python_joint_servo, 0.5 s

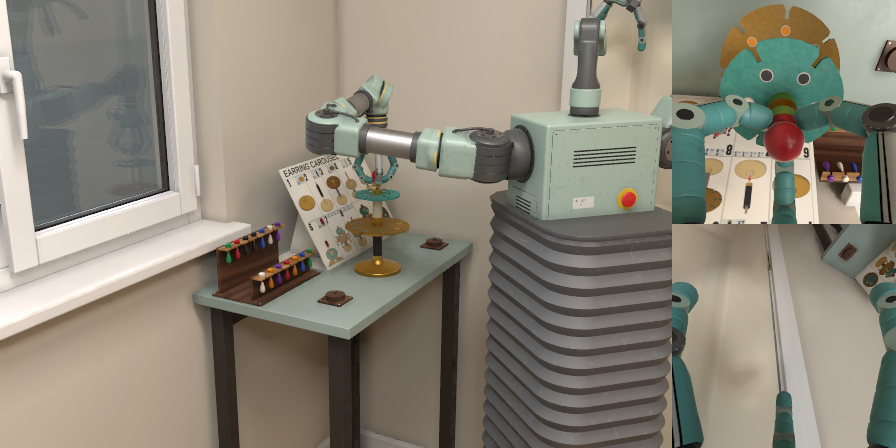R joints 2 146 75 101 -80 132 155, 206 -160 616, 42 0 -91, 65 70 30, 142, tips 0 -82 147, 71 41 147, -71 41 147. L joints 102 63 -87 110 -125 128 172, 425 349 237, -4 0 -100, -98 19 4, 21, tips 0 18 131, 16 -9 131, -16 -9 131. Torso joints 393. Base. Camera -1546 959 729, 93 -23 -28, -25 -97 -2
right.servo_j([0.040, 2.550, 1.306, 1.758, -1.390, 2.297, 2.697])
right.gripper.move(0.142)
right.move_thumb(0.000, -0.082, 0.147)
right.move_index(0.071, 0.041, 0.147)
right.move_middle(-0.071, 0.041, 0.147)
left.servo_j([1.778, 1.105, -1.520, 1.922, -2.173, 2.237, 2.994])
left.gripper.move(0.021)
left.move_thumb(0.000, 0.018, 0.131)
left.move_index(0.016, -0.009, 0.131)
left.move_middle(-0.016, -0.009, 0.131)
torso.move(0.393)
base.move(0.000, 0.000, 0.000)

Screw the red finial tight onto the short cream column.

right.servo_j([0.039, 2.551, 1.305, 1.757, -1.390, 2.296, 2.697])
left.servo_j([1.854, 1.095, -1.640, 1.941, -2.139, 2.163, 2.192])
left.gripper.move(0.006)
left.move_thumb(0.000, 0.007, 0.124)
left.move_index(0.001, -0.001, 0.120)
left.move_middle(-0.001, -0.001, 0.120)
